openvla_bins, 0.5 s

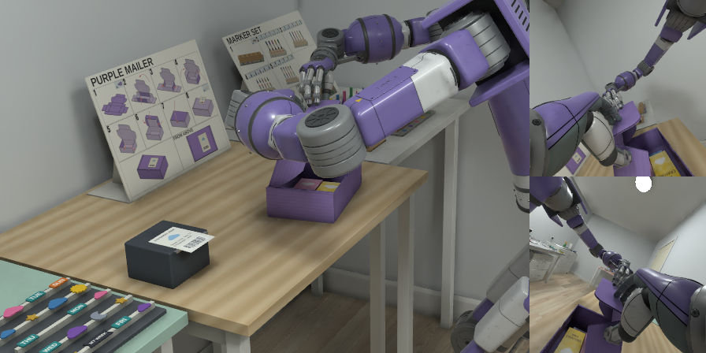R 122 -160 1999, -6 96 -27, -38 -27 -88, 56, tips 15 11 124, 24 82 125, 6 83 125, -10 40 66. L 66 -103 1857, 35 55 76, -17 83 -53, 55, tips 15 -12 124, 24 -82 125, 7 -83 125, -10 -40 66. Base. Camera 1548, -5 -93 -36

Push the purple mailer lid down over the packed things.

154 136 129 135 123 142 140 128 128 128 128 128 128 128 126 128 128 128 128 157 146 123 130 128 130 120 128 123 128 127 131 128 128 130 128 128 128 127 128 128 128
